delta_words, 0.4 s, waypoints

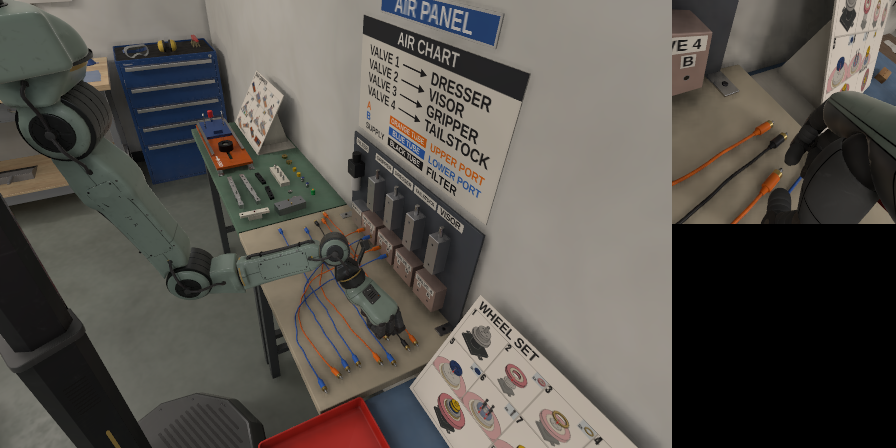R 125 851 684, 9 99 10, 73 0 -69, 16, tips 22 31 129, 23 81 130, 8 52 89, -13 48 79. Base. Camera 889, 0 60 80, 100 -1 0

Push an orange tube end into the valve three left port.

R left 2 up 2 away 2 tipaway 2 cw 16 tipright 3 open 1t500500500i499500500m500500500r500500499 B500500500
